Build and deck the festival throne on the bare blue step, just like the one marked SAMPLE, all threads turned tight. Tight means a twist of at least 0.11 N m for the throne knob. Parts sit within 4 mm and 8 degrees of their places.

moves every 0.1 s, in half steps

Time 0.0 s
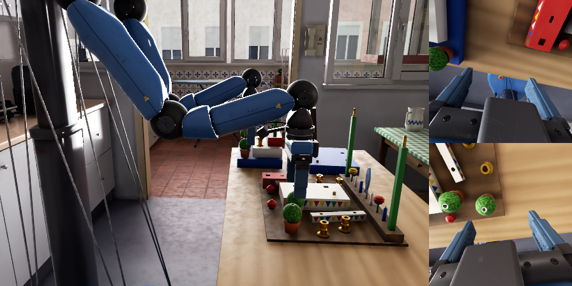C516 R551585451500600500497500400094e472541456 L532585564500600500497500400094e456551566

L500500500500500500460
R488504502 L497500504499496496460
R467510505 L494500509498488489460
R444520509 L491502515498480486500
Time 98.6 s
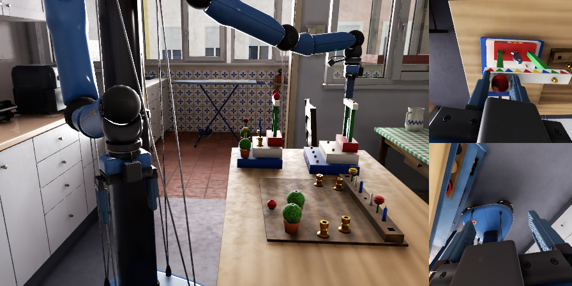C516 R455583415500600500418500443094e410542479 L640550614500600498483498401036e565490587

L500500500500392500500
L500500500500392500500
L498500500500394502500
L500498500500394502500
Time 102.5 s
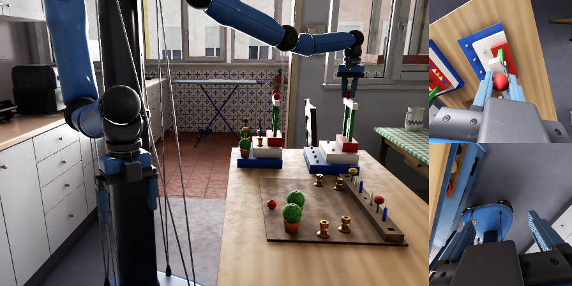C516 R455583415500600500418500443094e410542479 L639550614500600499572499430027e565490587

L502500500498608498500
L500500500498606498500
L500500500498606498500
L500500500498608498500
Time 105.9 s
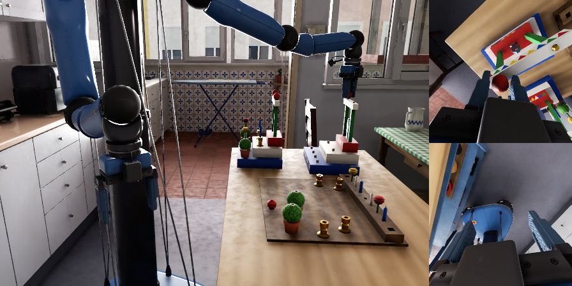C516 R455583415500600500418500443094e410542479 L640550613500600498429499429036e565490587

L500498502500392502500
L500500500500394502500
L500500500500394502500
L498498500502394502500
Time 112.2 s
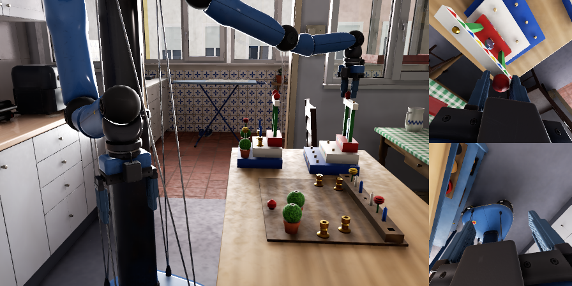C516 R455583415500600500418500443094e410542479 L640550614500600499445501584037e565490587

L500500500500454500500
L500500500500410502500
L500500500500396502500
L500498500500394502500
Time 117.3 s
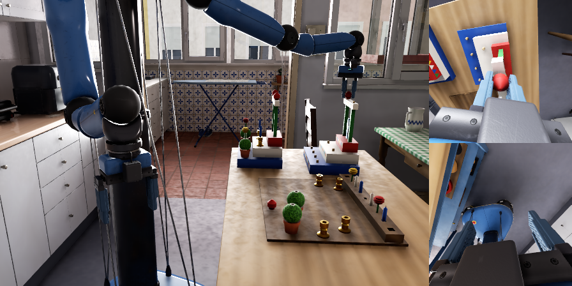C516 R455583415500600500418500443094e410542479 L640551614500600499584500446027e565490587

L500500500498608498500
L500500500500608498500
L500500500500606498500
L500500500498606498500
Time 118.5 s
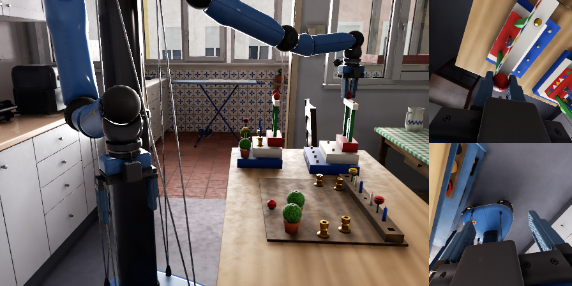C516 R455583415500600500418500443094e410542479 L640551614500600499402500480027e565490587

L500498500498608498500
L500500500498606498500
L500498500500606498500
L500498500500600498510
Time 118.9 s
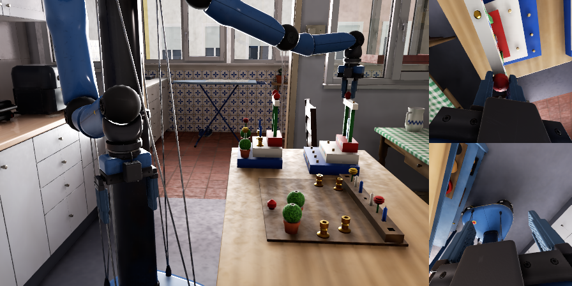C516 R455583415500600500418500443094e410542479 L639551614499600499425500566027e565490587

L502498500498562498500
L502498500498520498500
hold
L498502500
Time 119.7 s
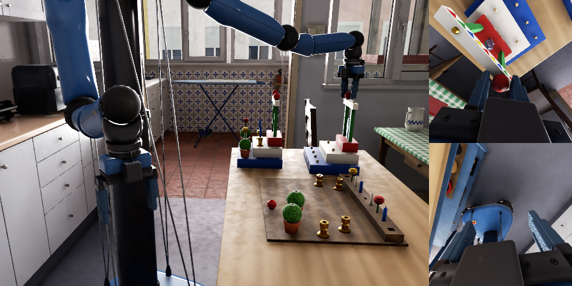C516 R455583415500600500418500443094e410542479 L640551614500600498441501581037e565490587

L500498500500410502500
L500500500500396502500
L500500502502394502500
L498500500502392502500
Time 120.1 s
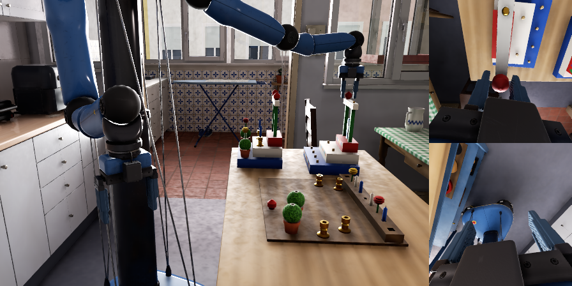C516 R455583415500600500418500443094e410542479 L640551614500600498401500514037e565490587

L500498500500392500500
L500500500500394502500
L498500500500394502500
L500498500500392502500
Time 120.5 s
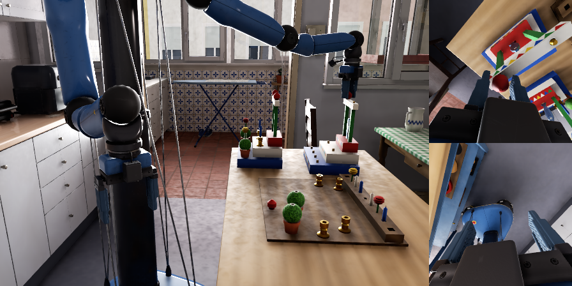C516 R455583415500600500418500443094e410542479 L640551613500600498422499437037e565490587

L500500500500392502500
L500498500502394502500
L498500500502394502500
L500498500500394502500
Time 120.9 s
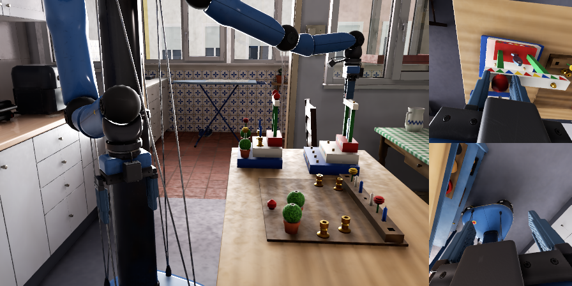C516 R455583415500600500418500443094e410542479 L640551614500600499483499401037e565490587

L500500500500392502500
L500498502500394500500
L498500500500394500500
L498500500500394502500
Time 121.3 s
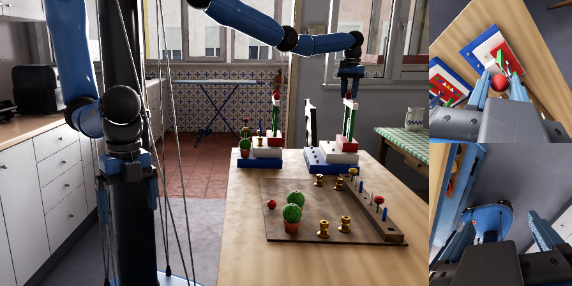C516 R455583415500600500418500443094e410542479 L640551614500600498569499427037e564491587

L500500500500392502500
L500498500500392502500
L500498500500394502500
L500500500500394502500
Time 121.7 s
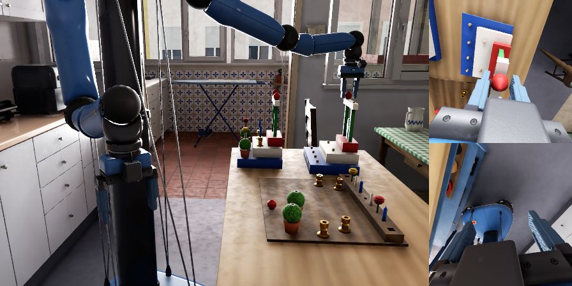C516 R455583415500600500418500443094e410542479 L640551613500600498600500501037e565490587

L500500500502392502500
L500498500502394502500
L500498500500394500500
L500500500500394500500
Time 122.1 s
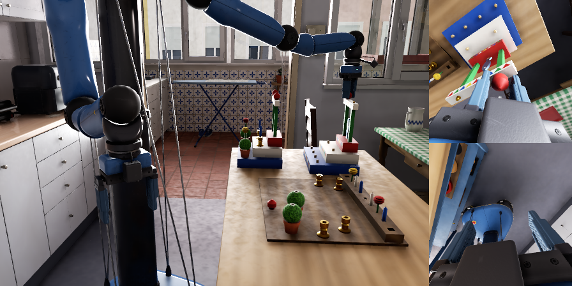C516 R455584415500600500418500443094e410542479 L640551613500600498567501574037e565490587

L498500502500394502500
L498498500500392502500
L500500500500400502500
L500500500500440502500
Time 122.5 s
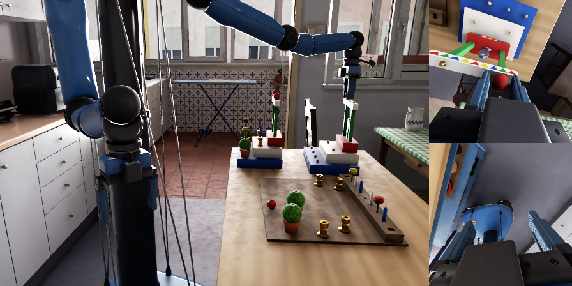C516 R455583415500600500418500443094e410542479 L640551613500600498499502600037e565490587

L500498500500480500500
hold
L500500500502500500463
hold
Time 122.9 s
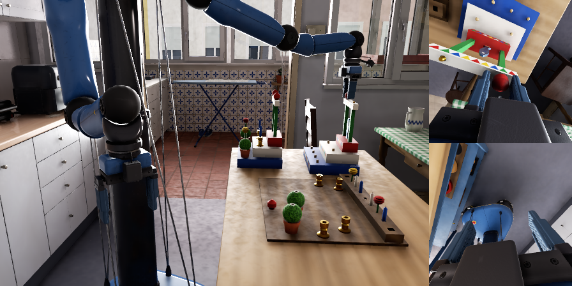C516 R455583415500600500418500443094e410542479 L640551613500600499495501600037e565490587

hold
hold
hold
hold
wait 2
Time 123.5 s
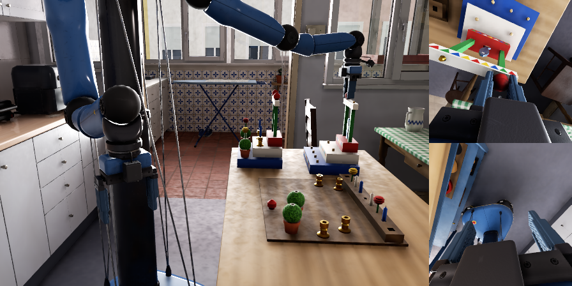C516 R455583415500600500418500443094e410542479 L640551614500600499495501600027e565490587

L498500500498544500500
L498500500498586498500
L500500500498598498500
L500500500500600498500
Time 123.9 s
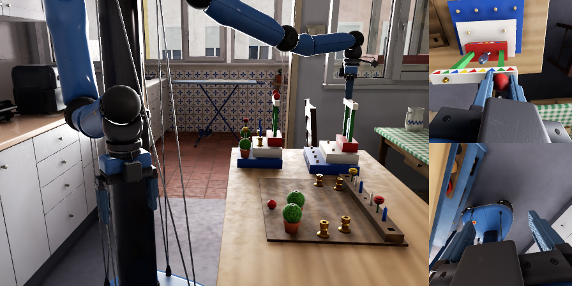C516 R455583415500600500418500443094e410542479 L640551614500600498545501589027e565490587

L500500500500600498500
L500500500500600498500
L500500502500600498500
L500500502500600498500
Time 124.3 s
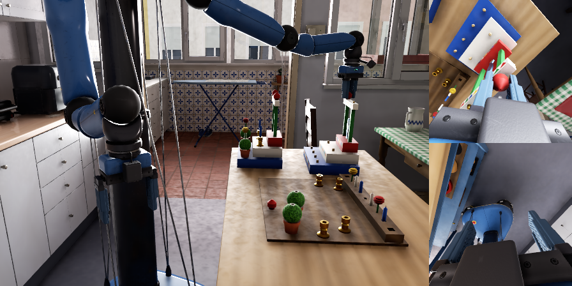C516 R455584415500600500418500443094e410542479 L640551613500600499594501533027e565490587

L500500500498600498500
L500500500498600498500
L502500500500602498500
L502500500500600498500
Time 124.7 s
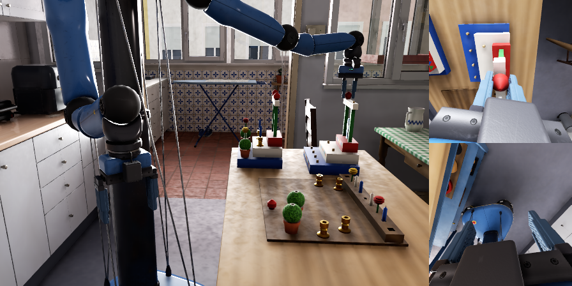C516 R455583415500600500418500443094e410542479 L640551614499600498590500457027e565490587

L500500500498600498500
L500500500498600498500
L500500500498600498500
L500500500498600498500
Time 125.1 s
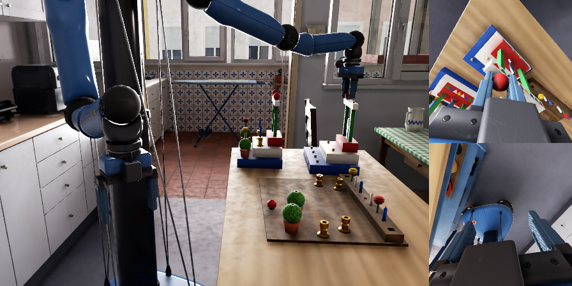C516 R455583415500600500418500443094e410542479 L640551614499600499535499406027e565490587

L500500500498600498500
L500500498498602498500
L500500498498602498500
L500500498498600498500
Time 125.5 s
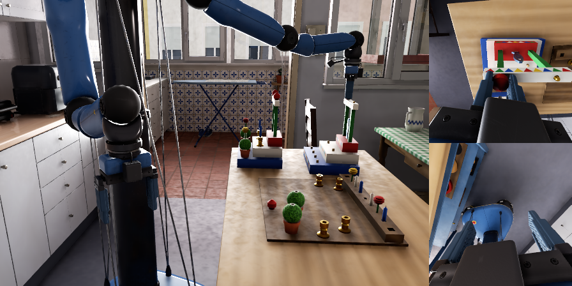C516 R455583415500600500418500443094e410542479 L640551614500600499460499409027e565490587

L500500500498600498500
L500500500500600500500
L500500500500600500500
L500500498500602498500
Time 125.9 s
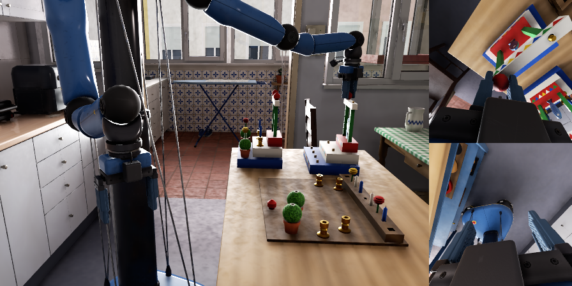C516 R455583415500600500418500443094e410542479 L640551614499600498408499462028e565489587

L498500500498602498500
L498500500498594498500
L500500502500558498500
L500500502500522500500
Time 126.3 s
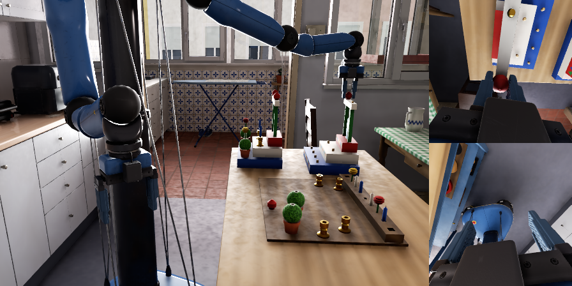C516 R455583415500600500418500443094e410542479 L640551613500600498403500523027e565491587

hold
hold
L500500500500496500500
L500500500500494500500
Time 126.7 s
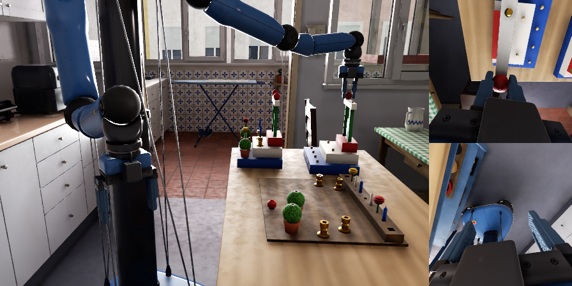C516 R455584415500600500418500443094e410542479 L640551614500600498403500525027e565490587

L500500500500496500500
hold
hold
L500498500502500500512
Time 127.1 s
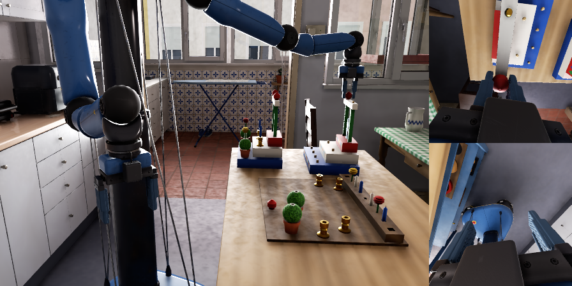C516 R455583415500600500418500443094e410542479 L640551614500600498403500522027e565490587

hold
hold
hold
hold
hold
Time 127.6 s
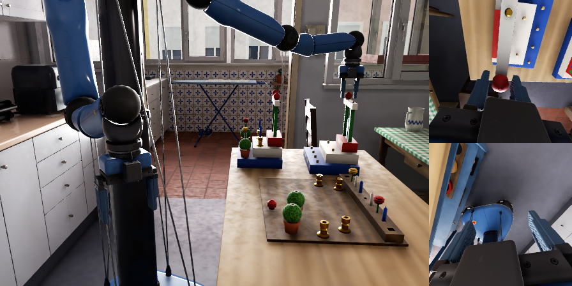C516 R455583415500600500418500443094e410542479 L640551614500600499403500522039e565490587

hold
hold
L500500500500458500500
L500500500500414500500
L498500500500402502500
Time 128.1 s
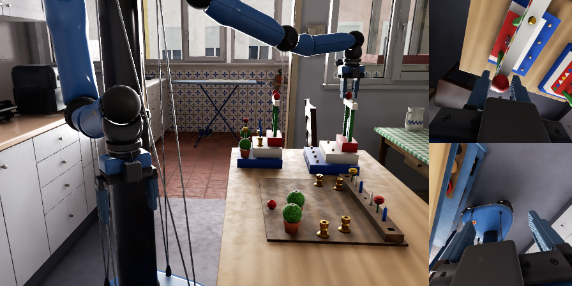C516 R455583415500600500418500443094e410542479 L640551613500600499402500481039e565491587

L498496500500408502500
L500474502500444500500
L500452500500480500500
L500450490500492500500
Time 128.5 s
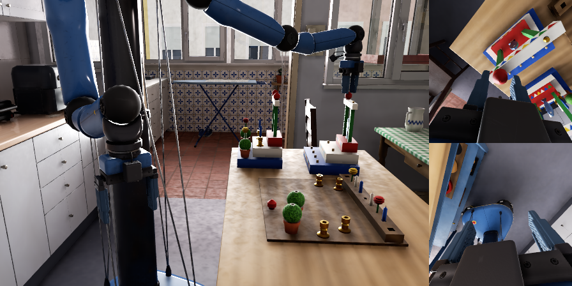C516 R455583415500600500418500443094e410542479 L640544613500600499415499447039e565490587

L498462473500488498508
L497480447501478496500
L495496420501472496500
L491508407501468496500
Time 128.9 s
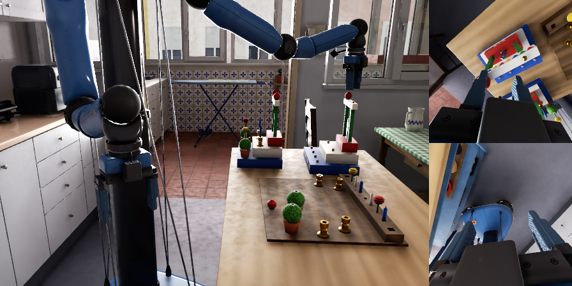C516 R455583415500600500418500443094e410542479 L639540600503600500426502433047e562498581

L487516407499464494500
L481520408497464493500
L476524409497464495500
L474526411497464495500
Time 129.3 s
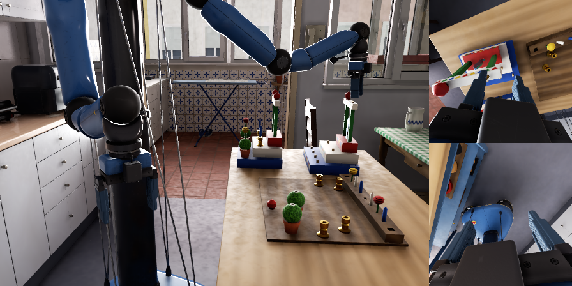C516 R455584415500600500418500443094e410542479 L635545581508600500444504417047e556511570

L470528412496464497500
L466530413494466497500
L464532413494466497500
L459532416494464499500
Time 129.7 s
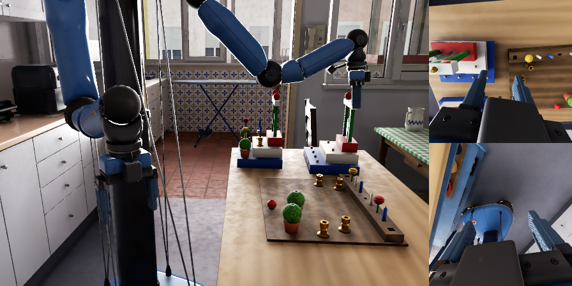C516 R455584415500600500418500443094e410542479 L627552559511599499472502404047e547521560

L454532420494464501500
L452534421494464501500
L450536423496464501500
L447536426496464501500
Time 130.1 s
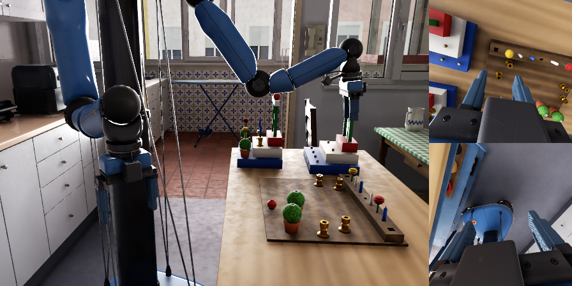C516 R455583415500600500418500443094e410542479 L616560542511599499500499400047e537529553

L445536430493464503500
L440538431493464503500
L438538433495464503500
L433538436497464506500
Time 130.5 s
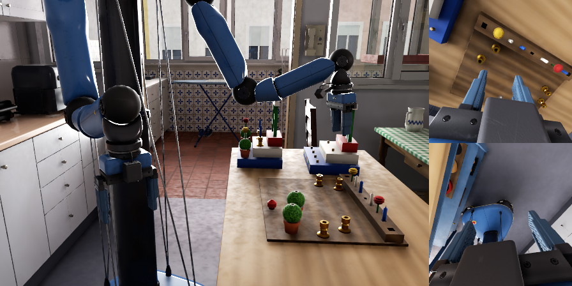C516 R455583415500600500418500443094e410542479 L603569526509600498528496404047e526535548

L433538438497464506500
L430540442495464505500
L428540446497464506500
L428540448497464504500
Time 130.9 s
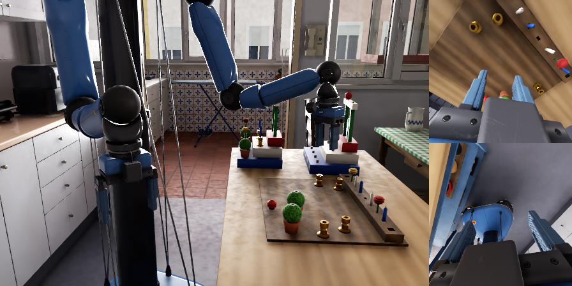C516 R455584415500600500418500443094e410542479 L587577513506600498553495416047e515539546

L425540451497464504500
L422542455499464506500
L422542457499464506500
L421542461499464504500
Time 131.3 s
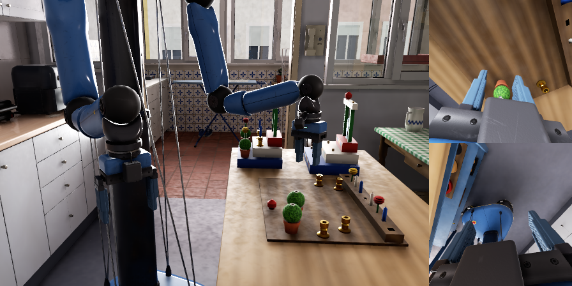C516 R455583415500600500418500443094e410542479 L570587503503600499575497434047e504542547

L421544465499464504500
L420546469499464504500
L420548471500464502500
L423550475500466502500
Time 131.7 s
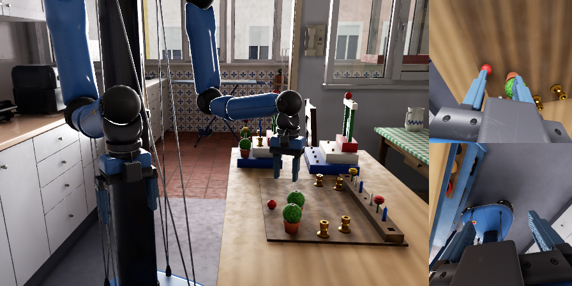C516 R455583415500600500418500443094e410542479 L552598496501600500590499457047e495544551

L432552483500468502500
L457550491500476502500
L481544495500486502500
L494526499
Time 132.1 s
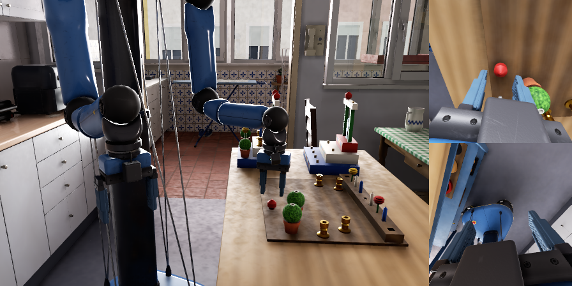C516 R455583415500600500418500443094e410542479 L543608494500600500596500471047e491544554

hold
hold
hold
L500516500
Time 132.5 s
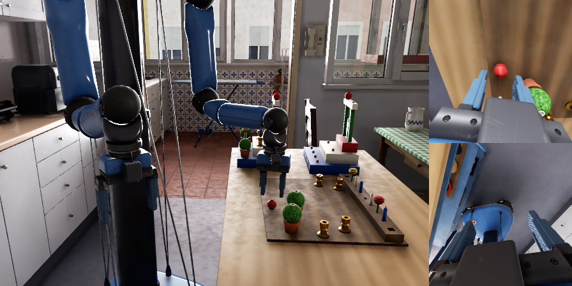C516 R455583415500600500418500443094e410542479 L544609494500600500596500471047e491544554

L500534500
L500538500
L502536502
L502528502
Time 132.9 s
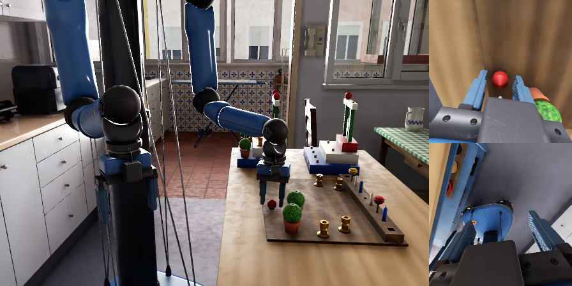C516 R455584415500600500418500443094e410542479 L544617494500600500596500471047e491544553

L500518500
hold
hold
L500500500500500500460
L500500500500500500460
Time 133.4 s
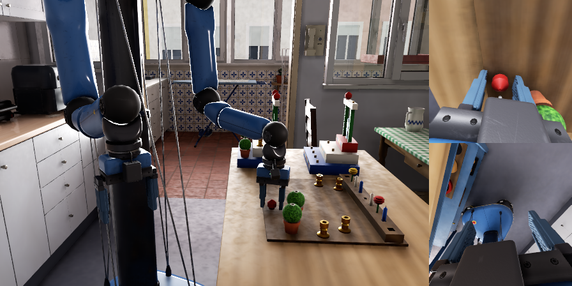C516 R455583415500600500418500443094e410542479 L544619494500600500596500471047e492544553

L500500500500500500460
L500500500500500500461
hold
hold
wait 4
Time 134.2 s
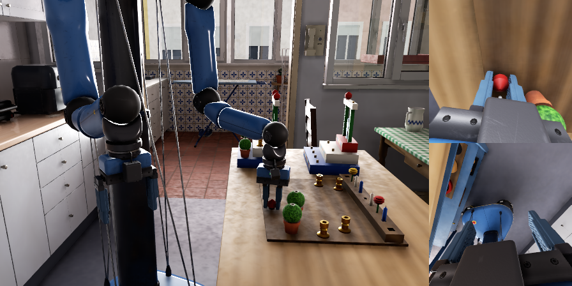C516 R455583415500600500418500443094e410542479 L544619494500600500596500471027e492544553

L501476504
L509454510
L526440525498498498500
L542434543498496498500
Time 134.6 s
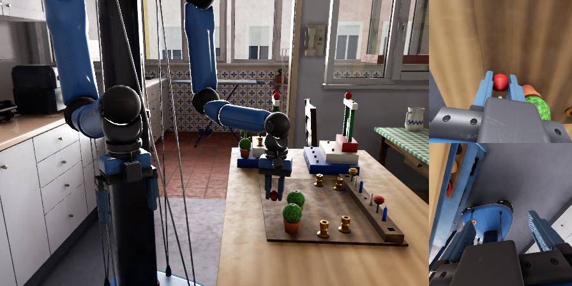C516 R455584415500600500418500443094e410542479 L547610497501600499596499472027e490545554

L552436553498496498500
L557440558
L561444561499498496500
L563446561499496494500
